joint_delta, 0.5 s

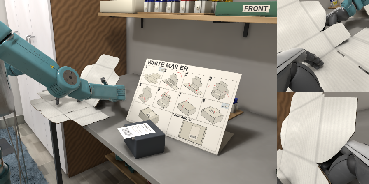R joints 47 15 -36 39 105 -60 -20, 546 -69 832, -38 79 -47, 92 39 -9, 0, tips 9 49 118, 18 42 121, 1 53 126. L joints 29 24 -58 111 14 -67 63, 404 7 825, -10 -33 -94, -99 15 6, 95, tips 15 8 124, 21 -102 125, 4 -101 125. Torso joints 335. Base. Camera -27 -1069 1269, 61 72 -33, 77 -64 2

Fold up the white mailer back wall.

R463555493616469541534501t501490502i506508505m503497499 L505496498479526500491501t500500500i500501500m498495501 B500500500
